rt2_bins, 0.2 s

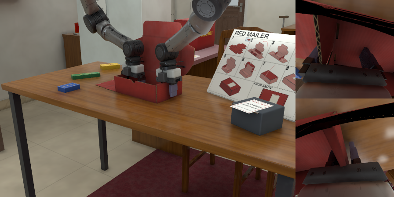R 276 -189 825, 2 -10 -99, 25 -96 10, 26. L 221 22 817, -1 5 -100, 25 -97 -5, 93. Base. Camera -450 -1162 1208, 51 80 -32, 84 -54 -1

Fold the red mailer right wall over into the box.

0 128 128 126 128 128 128 183 128 128 128 128 128 128 1 128 128 128
